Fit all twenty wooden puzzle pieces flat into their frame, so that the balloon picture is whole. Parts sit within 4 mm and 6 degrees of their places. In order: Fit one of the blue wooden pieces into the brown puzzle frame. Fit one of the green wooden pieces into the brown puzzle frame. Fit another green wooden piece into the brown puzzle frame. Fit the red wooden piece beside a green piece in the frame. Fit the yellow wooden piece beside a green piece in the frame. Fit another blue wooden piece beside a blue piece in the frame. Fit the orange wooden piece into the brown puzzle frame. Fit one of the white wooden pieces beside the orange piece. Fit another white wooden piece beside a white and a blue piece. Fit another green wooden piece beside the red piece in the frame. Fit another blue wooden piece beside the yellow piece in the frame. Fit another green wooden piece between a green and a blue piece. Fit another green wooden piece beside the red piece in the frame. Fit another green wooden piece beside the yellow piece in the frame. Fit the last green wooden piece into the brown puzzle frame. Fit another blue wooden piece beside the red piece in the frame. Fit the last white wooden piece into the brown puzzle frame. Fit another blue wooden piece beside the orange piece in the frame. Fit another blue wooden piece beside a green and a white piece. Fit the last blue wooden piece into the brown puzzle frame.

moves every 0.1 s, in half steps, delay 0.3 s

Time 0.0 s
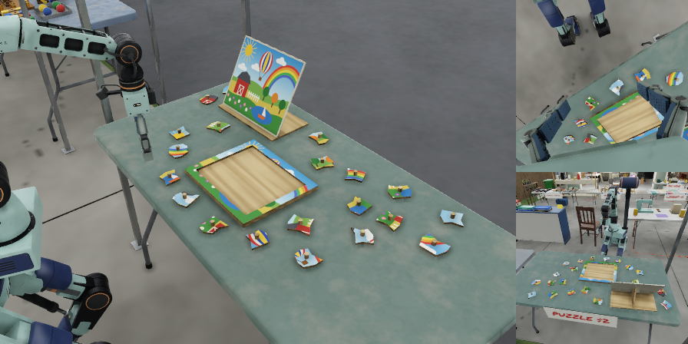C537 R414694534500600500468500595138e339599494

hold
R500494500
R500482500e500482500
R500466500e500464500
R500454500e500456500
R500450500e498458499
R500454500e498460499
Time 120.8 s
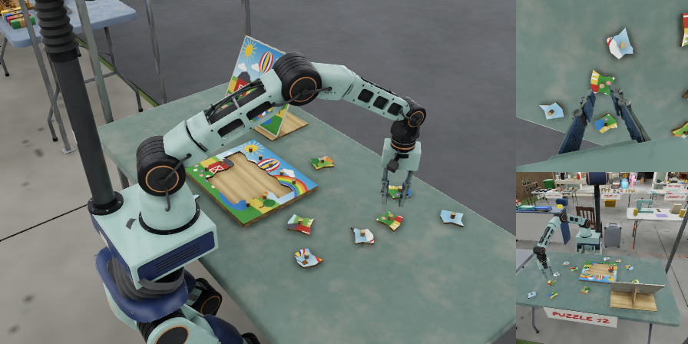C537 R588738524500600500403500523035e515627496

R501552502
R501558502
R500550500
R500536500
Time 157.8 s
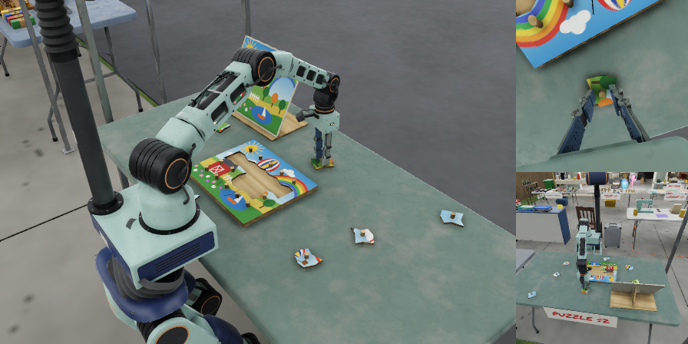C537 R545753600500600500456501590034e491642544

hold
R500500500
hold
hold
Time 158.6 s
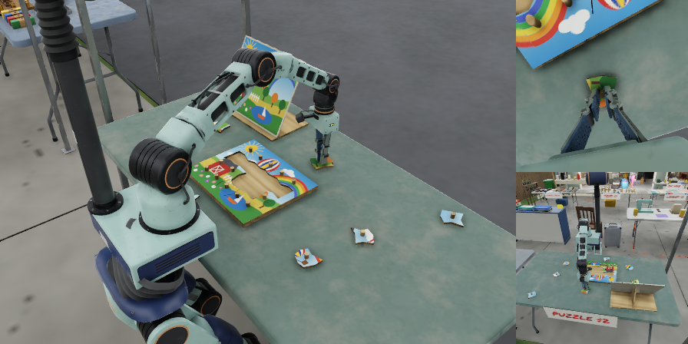C537 R545753600500600500456501590012e491642544

R496468498500504500500
R481450487500518500500
R462444473500532500500e462426490
R437454456500542500500e444410486
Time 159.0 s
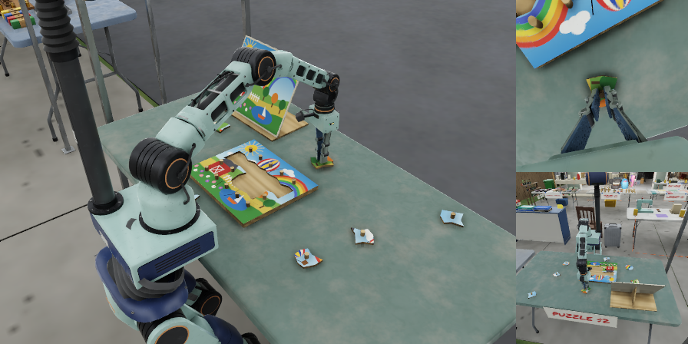C537 R545750600500600500457500590012e490639544

R413472441498550501500e434408483
R401488432498554501500e430418480
R398496430497554502500
R396500428497554502500
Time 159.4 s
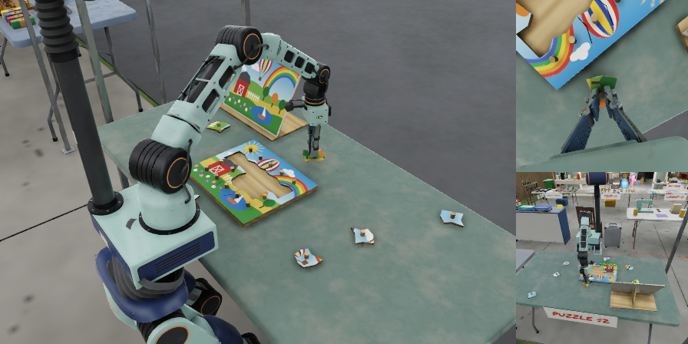C537 R532740591501600501486500599012e479620540

R399500429498556501500
R399500429498554501500
R401502432497552502500
R412502440497546502500
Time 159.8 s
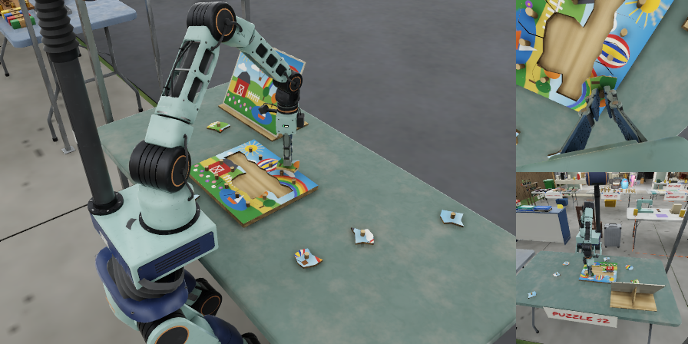C537 R509740576501600501527499596012e464606535

R428502450498538501500
R449508465498528501500
R471516479498520501500
R486528490
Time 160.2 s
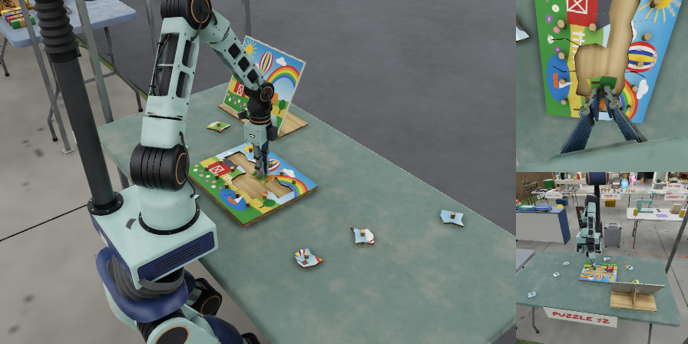C537 R490740563501600500558500581012e452598530

R496534498
R500528500501500502500
R498516501
R500506500500500500500
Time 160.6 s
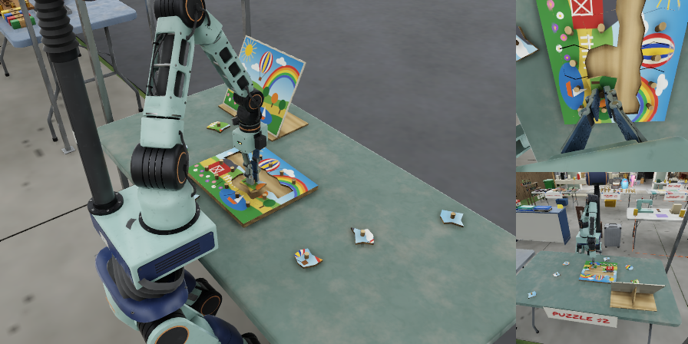C537 R486745560500600499565501576012e452599532

hold
hold
hold
hold
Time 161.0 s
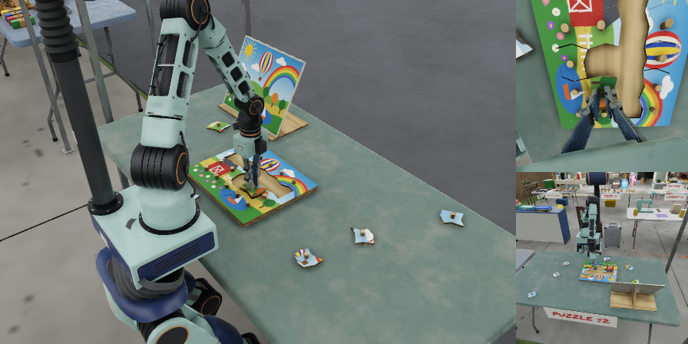C537 R486747561500600499566501576012e453601533

hold
R500502503500498500500
R500506503
R501510502
R500508500
R498506497
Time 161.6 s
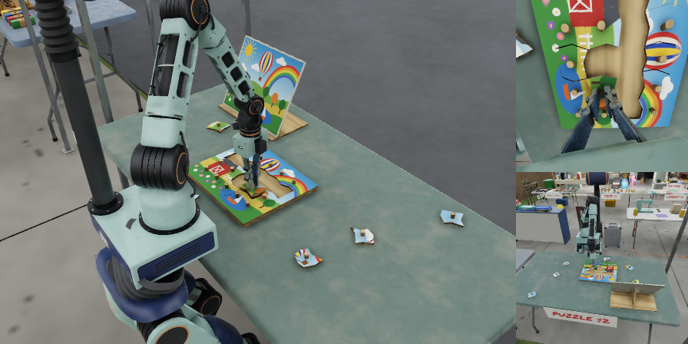C537 R486748561500600499565501576012e453601534

R499506496
R500508497
R500506497
hold
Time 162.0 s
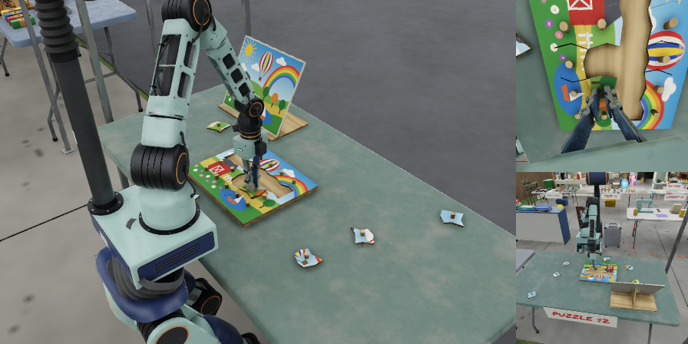C537 R486749560500600499565501576012e454602534

hold
R500500500
hold
R500500500500500500522
hold
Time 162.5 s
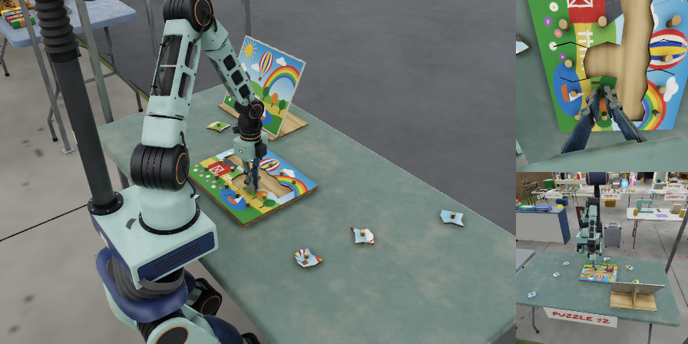C537 R486750560500600499565501576012e454602535

hold
hold
hold
hold
R500492500
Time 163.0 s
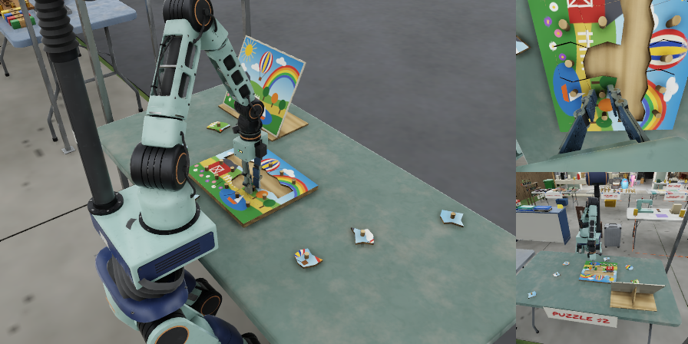C537 R486750560500600499565501576035e454602535

R500476500
R496458512501502502500
R487444534504506502500
R477450565507510503500
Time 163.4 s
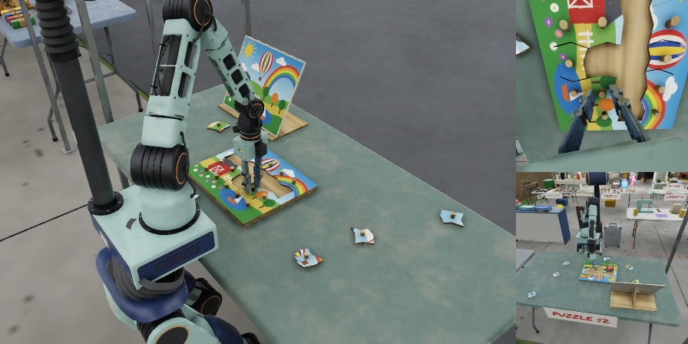C537 R486748560500600499565501576035e453601533

R465470597508512504500
R461492615509512506500
R455498624510514508500
R455498624512514506500
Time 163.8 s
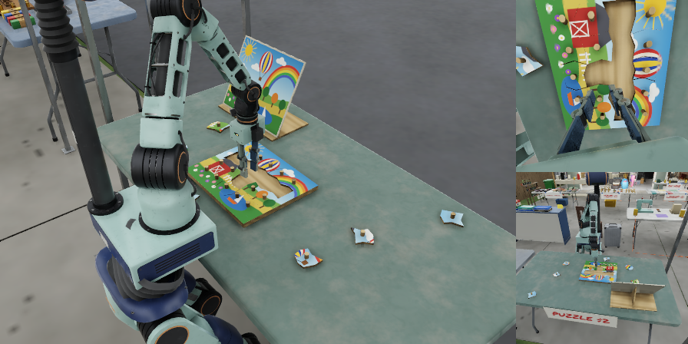C537 R482738573498600504570499572035e447598531

R457500623512514506500
R455502624513514508500
R458500622513514508500
R458500622511514509500
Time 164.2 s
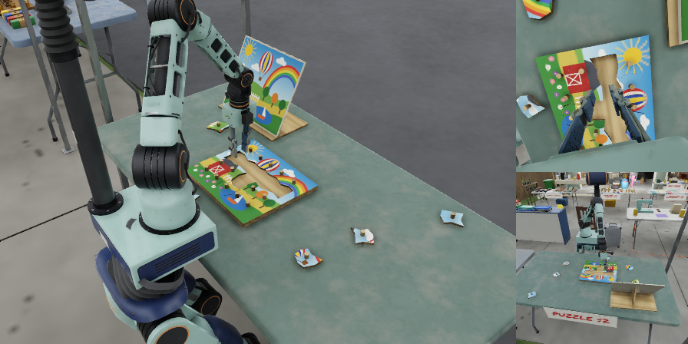C537 R473738600494599511577497564035e444606540

R457500623511514509500
R458500622513514508500
R458500622513514508500
R461500612511512509500
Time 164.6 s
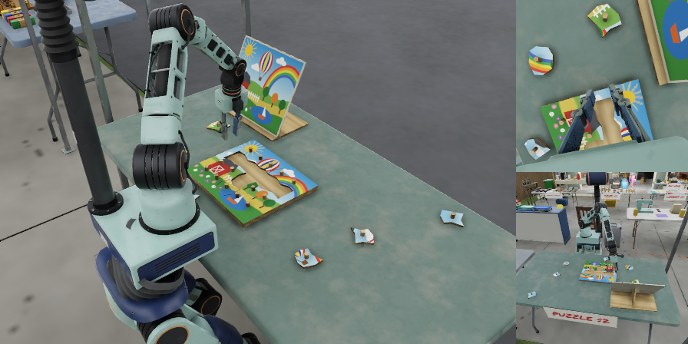C537 R464738627489598519583498555035e441617550

R465500600510510508500
R474500579509510506500
R483500556508506504500
R492500535505504504500
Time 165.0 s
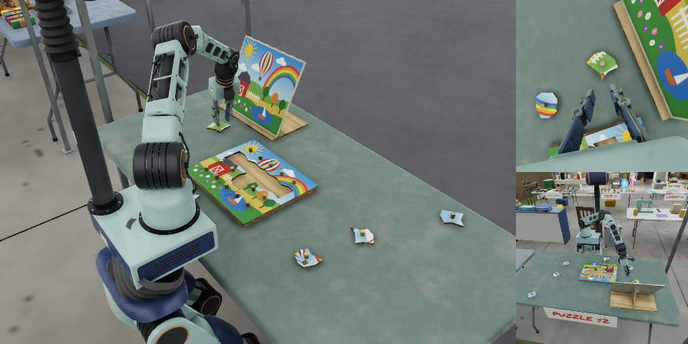C537 R455738651486595527588500548035e440631558

R499500516
hold
hold
hold
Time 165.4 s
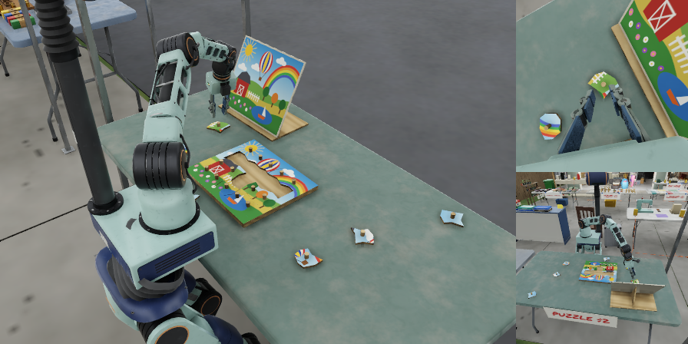C537 R453738660485594530590500545035e440638561

hold
R499516506
R496536512
R494552516
